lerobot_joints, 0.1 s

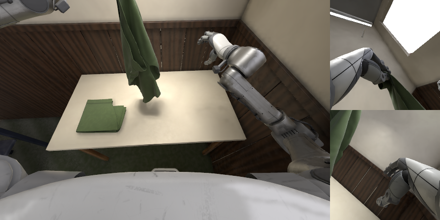R joints 29 45 -28 129 11 -57 45, 664 -180 434, 61 21 -76, 72 26 65, 81, tips 11 3 133, 25 99 135, 6 99 135, -11 99 132. L joints 68 79 -50 119 107 5 -7, 669 147 681, 52 -76 -40, -23 33 -92, 0, tips 17 -41 135, 25 -53 135, 9 -54 137, -11 -52 132. Torso joints 857. Base. Camera 126 1 761, 54 0 -84, 1 -100 0
{"right_j1.pos": 28.9, "right_j2.pos": 44.5, "right_j3.pos": -28.2, "right_j4.pos": 128.7, "right_j5.pos": 10.9, "right_j6.pos": -57.4, "right_j7.pos": 44.8, "right_grip.pos": 78, "right_thumb_x.pos": 10.8, "right_thumb_y.pos": 2.5, "right_thumb_z.pos": 133.4, "right_index_x.pos": 25.0, "right_index_y.pos": 99.3, "right_index_z.pos": 135.3, "right_middle_x.pos": 6.4, "right_middle_y.pos": 99.3, "right_middle_z.pos": 135.2, "right_ring_x.pos": -11.5, "right_ring_y.pos": 99.3, "right_ring_z.pos": 131.5, "left_j1.pos": 67.7, "left_j2.pos": 79.1, "left_j3.pos": -49.9, "left_j4.pos": 118.8, "left_j5.pos": 107.3, "left_j6.pos": 5.0, "left_j7.pos": -6.6, "left_grip.pos": 0, "left_thumb_x.pos": 16.9, "left_thumb_y.pos": -40.8, "left_thumb_z.pos": 134.9, "left_index_x.pos": 25.5, "left_index_y.pos": -52.6, "left_index_z.pos": 135.3, "left_middle_x.pos": 9.0, "left_middle_y.pos": -54.2, "left_middle_z.pos": 136.6, "left_ring_x.pos": -11.1, "left_ring_y.pos": -51.5, "left_ring_z.pos": 131.5, "t1.pos": 856.7, "forward.pos": 0.0, "left.pos": 0.0, "turn_left.pos": 0.0}

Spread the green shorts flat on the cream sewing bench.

{"right_j1.pos": 28.8, "right_j2.pos": 44.5, "right_j3.pos": -28.1, "right_j4.pos": 128.7, "right_j5.pos": 10.9, "right_j6.pos": -57.4, "right_j7.pos": 44.8, "right_grip.pos": 78, "right_thumb_x.pos": 10.5, "right_thumb_y.pos": 2.2, "right_thumb_z.pos": 133.4, "right_index_x.pos": 25.1, "right_index_y.pos": 99.3, "right_index_z.pos": 135.3, "right_middle_x.pos": 6.0, "right_middle_y.pos": 99.6, "right_middle_z.pos": 134.8, "right_ring_x.pos": -11.4, "right_ring_y.pos": 98.6, "right_ring_z.pos": 131.6, "left_j1.pos": 67.7, "left_j2.pos": 79.1, "left_j3.pos": -49.8, "left_j4.pos": 118.8, "left_j5.pos": 107.3, "left_j6.pos": 5.0, "left_j7.pos": -6.6, "left_grip.pos": 0, "left_thumb_x.pos": 21.9, "left_thumb_y.pos": -81.1, "left_thumb_z.pos": 113.9, "left_index_x.pos": 18.8, "left_index_y.pos": -31.1, "left_index_z.pos": 124.4, "left_middle_x.pos": 4.9, "left_middle_y.pos": -40.0, "left_middle_z.pos": 128.7, "left_ring_x.pos": -11.1, "left_ring_y.pos": -51.5, "left_ring_z.pos": 131.5, "t1.pos": 856.8, "forward.pos": 0.0, "left.pos": 0.0, "turn_left.pos": 0.0}
